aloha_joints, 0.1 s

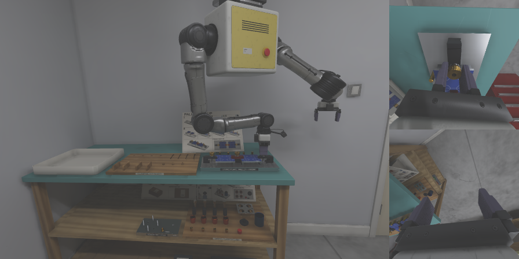R joints -54 0 72 113 51 -90 -11, -119 -560 1037, 1 0 -100, -76 -65 -1, 94. L joints 4 -1 -109 94 4 -94 -24, -52 -112 900, 0 0 -100, -73 69 0, 27. Torso joints 759. Base. Camera -714 638 1228, 87 -45 -20, -47 -88 -4
[0.063, -0.018, -1.902, 1.640, 0.065, -1.634, -0.424, 0.28, -0.941, -0.001, 1.260, 1.977, 0.884, -1.576, -0.200, 1.00, 0.759, 0.000, 0.000, 0.000]

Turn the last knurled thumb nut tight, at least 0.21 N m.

[0.139, -0.049, -1.990, 1.640, 0.148, -1.624, -0.660, 0.39, -0.942, -0.002, 1.261, 1.977, 0.885, -1.575, -0.201, 1.00, 0.759, 0.000, 0.000, 0.000]
